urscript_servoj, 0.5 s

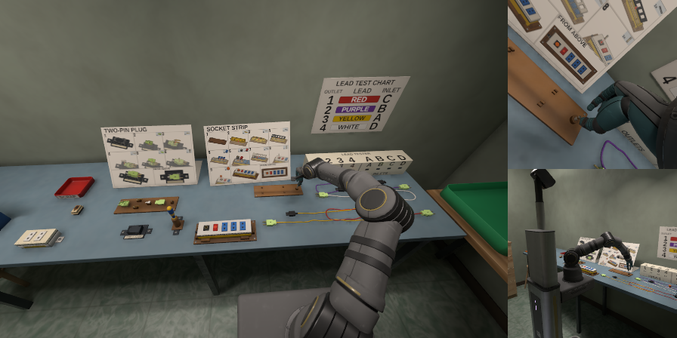R joints 45 61 48 79 116 -26 -156, 635 -107 57, 0 0 -100, 100 -1 0, 9, tips 13 24 104, 13 54 106, 5 37 62. Torso joints 526. Base. Camera 23 152 724, 73 -5 -68, -7 -100 0
servoj([0.7814, 1.0577, 0.8340, 1.3832, 2.0217, -0.4509, -2.7142])
rq_move(228)
set_thumb([0.013, 0.024, 0.104])
set_index([0.013, 0.054, 0.106])
set_middle([0.005, 0.037, 0.062])
set_torso([0.526])
set_base([0.000, 0.000, 0.0000])

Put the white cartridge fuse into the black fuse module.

servoj([0.7599, 1.0886, 0.7975, 1.3756, 1.9893, -0.4142, -2.6830])
set_thumb([0.012, 0.024, 0.104])
set_index([0.013, 0.054, 0.105])
